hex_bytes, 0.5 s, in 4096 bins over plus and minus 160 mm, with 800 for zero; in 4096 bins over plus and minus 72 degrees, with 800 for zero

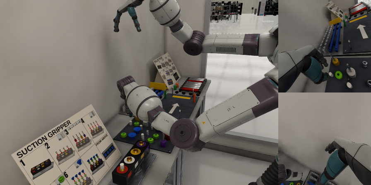R -70 88 1226, 0 100 0, -91 0 42, 119, tips 21 -14 152, 30 130 154, 6 130 155. L -78 582 1166, 1 100 0, 18 0 -98, 22, tips 22 -37 153, 34 -79 155, 9 -80 155. Base. Camera 670, -1 36 93, 100 4 0

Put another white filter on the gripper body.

8008008008008008000008008008008008008008008008007FC80B9A5800800800D0C800800800800800800800800800800800800
